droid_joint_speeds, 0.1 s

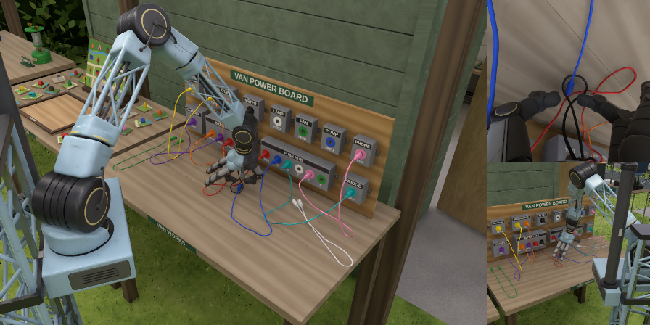R joints -53 47 -33 111 -112 -39 -6, 615 355 43, 3 25 -97, -93 36 7, 26, tips 0 -26 158, 30 124 157, 0 24 160, -30 124 157. Torso joints 534. Base. Camera 178 -888 985, 29 79 -54, 94 -34 1

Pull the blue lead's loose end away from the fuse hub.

[-0.17, -0.11, -0.15, 0.27, -0.01, 0.15, 0.32, 0.83, 0.000, 0.015, -0.005, 0.000, 0.000, 0.000, 0.000, -0.011, 0.000, 0.000, 0.000, 0.000, -0.001, 0.000, 0.000, 0.00]
